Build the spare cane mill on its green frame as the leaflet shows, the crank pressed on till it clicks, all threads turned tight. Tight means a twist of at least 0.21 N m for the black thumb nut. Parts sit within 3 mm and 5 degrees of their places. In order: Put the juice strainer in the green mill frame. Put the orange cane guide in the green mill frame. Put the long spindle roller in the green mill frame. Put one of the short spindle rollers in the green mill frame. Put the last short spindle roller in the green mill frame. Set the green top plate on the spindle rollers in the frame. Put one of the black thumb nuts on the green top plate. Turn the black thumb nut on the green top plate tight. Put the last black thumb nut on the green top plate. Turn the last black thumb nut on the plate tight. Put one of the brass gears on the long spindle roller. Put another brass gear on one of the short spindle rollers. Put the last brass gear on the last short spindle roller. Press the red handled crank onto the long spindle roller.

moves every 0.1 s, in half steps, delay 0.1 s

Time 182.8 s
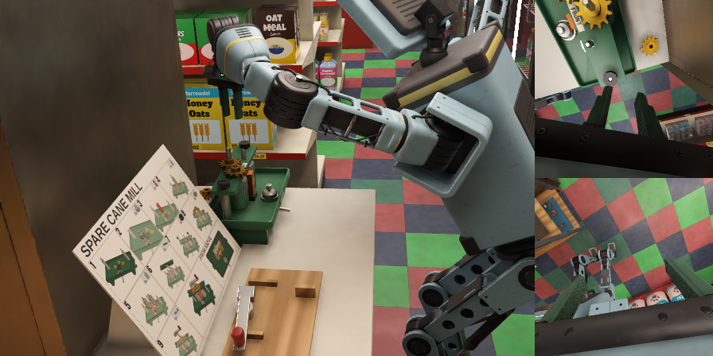C526 R592616705499600500542500591110e666577720 L468632611500600500422500563033e505602548

hold
hold
L482500499498508502503
L461502496496514503508
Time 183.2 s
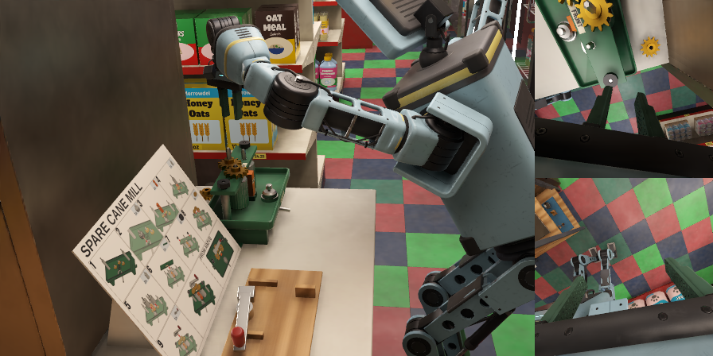C526 R592615705499600500542500591110e666577720 L468632610500600501422500563033e505602548

L444516495495520505500
L436534494495526505500
L446560495495530507500
L463586496493532509500
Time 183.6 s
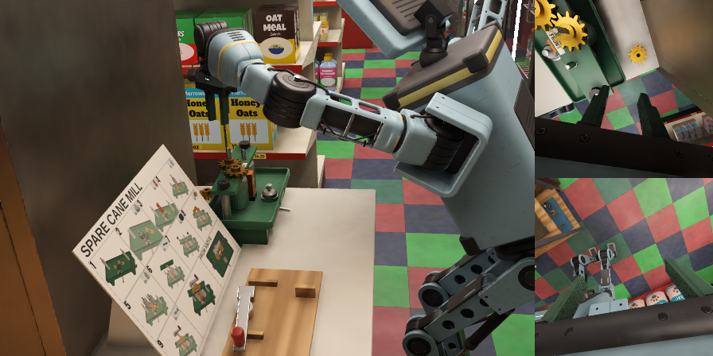C526 R592615705499600500542500591110e666577720 L457635610497600498432500574041e504604553

L475600496493532509500
L479604497495528509500
L482602499497526509500
L484594499497524507500
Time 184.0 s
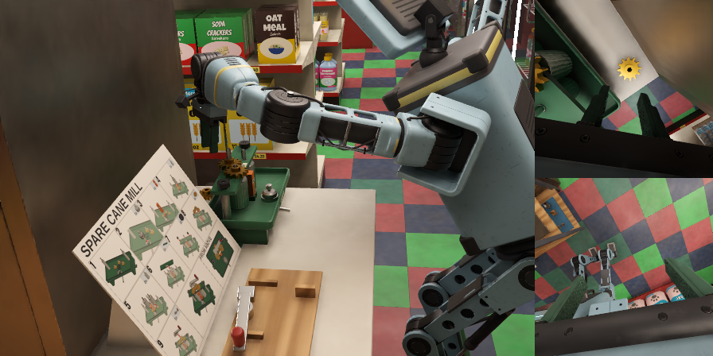C526 R592615705499600500542500591110e666577720 L450655609490599495451500587041e501614551

L488572498499518504500
L492550499499512504500
L496524499
hold
